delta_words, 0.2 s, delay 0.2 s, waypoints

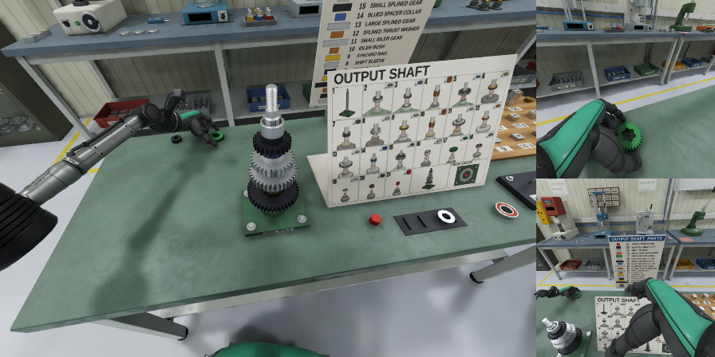R 300 -31 279, -61 79 7, 11 0 99, 96, tips 15 -12 123, 21 106 124, 4 106 125, -13 107 122, -28 104 102. L -192 417 568, 61 79 4, 7 0 -100, 46, tips 15 -5 125, 15 -88 125, 7 -44 74, -10 -40 66, -22 -39 60. Base. Camera 431, -2 75 66, 100 3 0

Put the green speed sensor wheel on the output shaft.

R right 0t500500500 L away 1 cw 1 close 13t499492500i500511500m500500500r500500500l500500500 B500500500
